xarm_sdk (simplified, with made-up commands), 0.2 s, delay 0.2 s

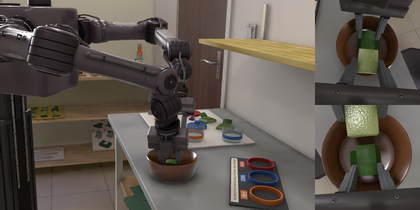R 515 -84 51, 0 36 -93, 100 8 3, 37. L 507 0 108, 4 -49 -87, -100 -9 0, 37. Base. Camera 732 -1066 490, -25 94 -25, 96 26 2
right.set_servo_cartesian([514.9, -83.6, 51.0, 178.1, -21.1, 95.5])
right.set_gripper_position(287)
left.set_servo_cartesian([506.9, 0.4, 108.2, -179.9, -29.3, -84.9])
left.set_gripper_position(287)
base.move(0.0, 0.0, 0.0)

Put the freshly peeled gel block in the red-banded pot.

right.set_servo_cartesian([512.9, -69.3, 43.7, 180.2, -21.0, 94.9])
right.set_gripper_position(403)
left.set_servo_cartesian([506.7, 1.4, 110.8, -180.1, -29.3, -84.9])
left.set_gripper_position(251)
base.move(0.0, 0.1, 0.0)
